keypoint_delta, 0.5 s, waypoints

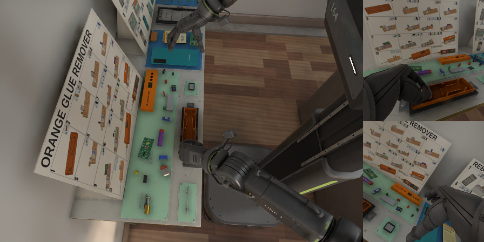R 27 542 524, -2 98 -21, -100 0 7, 81, tips 13 -10 103, 18 89 104, 3 90 105, -11 90 102, -24 88 86. L 37 650 254, -2 78 63, 100 1 2, 0, tips 15 -31 103, 15 -41 102, 5 -37 53, -9 -36 47, -18 -35 43. Base. Camera 687, 2 89 45, 100 -2 0

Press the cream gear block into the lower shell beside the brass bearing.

R499500500t500500500i500500500m500500500r500500500l500500500 L500511501501500499501500499t499493498i500500500m500500500r500500500l500500500 B500500500
